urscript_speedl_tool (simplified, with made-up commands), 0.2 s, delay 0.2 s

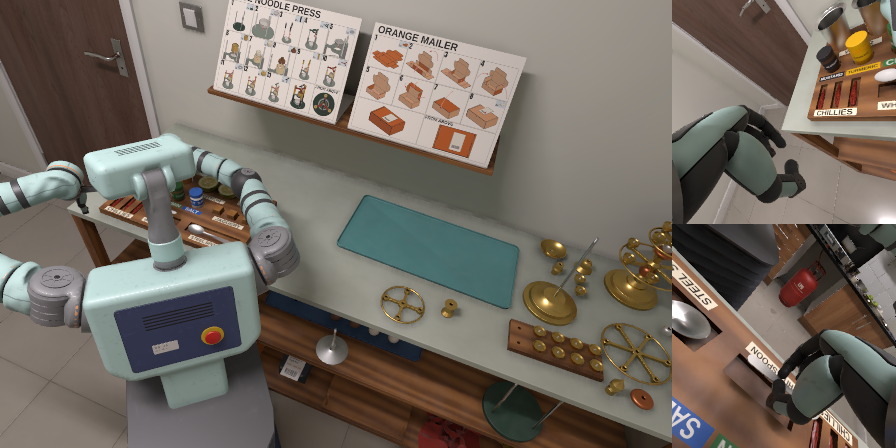R -460 999 1020, 0 100 1, -36 1 -93, 0, tips 15 29 91, 16 45 92, 5 37 54. L -622 888 897, 0 100 0, 50 0 -87, 10, tips 15 -23 91, 15 -55 92, 5 -37 62. Base. Camera 1056, 7 70 71, 100 -9 0

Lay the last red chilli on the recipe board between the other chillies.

right: speedl(in_tool([0.003, 0.010, 0.023, -0.01, -0.26, 0.11]), a=5)
right: rq_move(255)
right: set_thumb([0.000, 0.000, 0.000])
right: set_index([0.000, 0.000, 0.000])
right: set_middle([0.000, 0.000, 0.000])
left: speedl(in_tool([0.000, 0.000, 0.000, 0.00, 0.00, 0.00]), a=5)
left: rq_move(222)
left: set_thumb([0.000, 0.000, 0.000])
left: set_index([0.000, 0.000, 0.000])
left: set_middle([0.000, 0.000, 0.000])
set_base([0.000, 0.000, 0.00])
